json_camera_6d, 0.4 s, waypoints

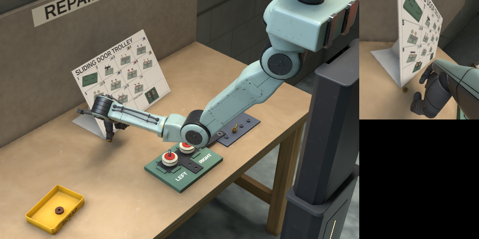R -249 50 2095, -5 75 66, 34 -62 71, 15, tips 22 32 129, 23 80 131, 8 53 89, -13 48 79. Base. Camera 1390, 1 -79 -62
{"arm": {"position": [-0.249, 0.050, 2.095], "rotation": [-0.941, -0.256, 0.222, 0.336, -0.615, 0.713], "gripper": 0.015, "thumb": [0.022, 0.032, 0.129], "index": [0.023, 0.080, 0.131], "middle": [0.008, 0.053, 0.089], "ring": [-0.013, 0.048, 0.079]}, "base": [0.000, 0.000, 0.000]}

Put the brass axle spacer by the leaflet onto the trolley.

{"arm": {"position": [-0.271, 0.073, 2.128], "rotation": [-0.887, -0.345, 0.308, 0.459, -0.569, 0.683], "gripper": 0.016, "thumb": [0.022, 0.032, 0.129], "index": [0.023, 0.081, 0.131], "middle": [0.008, 0.053, 0.090], "ring": [-0.013, 0.048, 0.079]}, "base": [0.000, 0.000, 0.001]}
